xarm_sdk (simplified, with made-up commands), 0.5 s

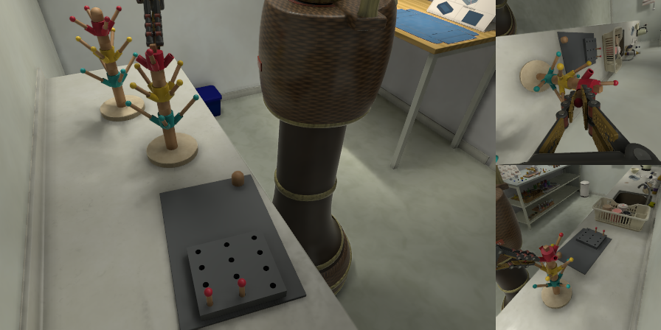R 503 23 340, 2 76 -65, 1 65 76, 12. Base. Camera 385 1003 697, -11 -75 -65, -99 15 -1
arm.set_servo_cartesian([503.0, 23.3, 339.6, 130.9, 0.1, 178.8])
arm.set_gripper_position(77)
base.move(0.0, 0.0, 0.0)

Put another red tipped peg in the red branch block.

arm.set_servo_cartesian([502.9, 25.9, 335.9, 134.0, 18.3, 195.2])
arm.set_gripper_position(0)
base.move(0.0, 0.1, 0.0)
